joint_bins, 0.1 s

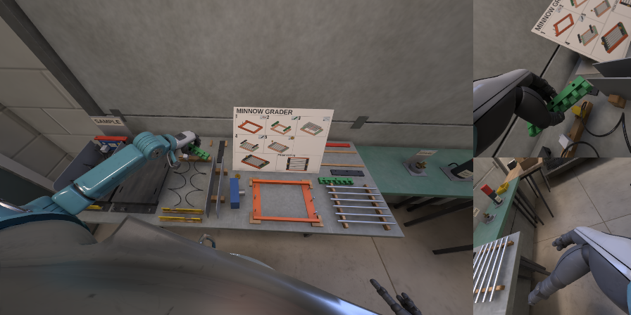R joints -30 73 -52 123 -45 -73 -136, 212 -399 923, 84 22 -49, 0 -91 -42, 96, tips 15 -12 123, 21 106 124, 4 106 125. L joints 0 47 -10 109 31 -43 10, 470 348 990, 28 6 -96, -93 26 -26, 25, tips 15 -27 124, 23 -67 125, 6 -67 125. Torso joints 461. Base. Head 18 52. Camera 98 24 1511, 58 19 -79, 32 -95 0

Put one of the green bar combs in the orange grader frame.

128 128 128 128 128 128 128 255 128 128 128 128 128 128 128 128 128 117 136 132 141 128 133 125 27 127 128 128 128 128 128 128 128 128 128 128 128 128 128 128
